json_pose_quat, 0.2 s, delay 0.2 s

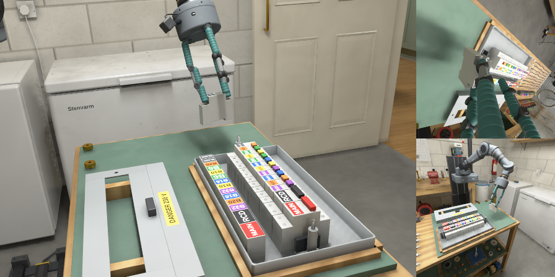R 666 38 169, 12 -49 -86, 94 -22 26, 52. Base. Camera 436 -789 428, 22 89 -40, 97 -26 -5
{"arm": {"position": [0.666, 0.038, 0.169], "rotation": [0.245, 0.774, 0.575, -0.101], "gripper": 0.052}, "base": [0.000, 0.000, 0.000]}

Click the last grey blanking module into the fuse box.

{"arm": {"position": [0.682, -0.053, 0.161], "rotation": [0.230, 0.830, 0.492, -0.126], "gripper": 0.043}}
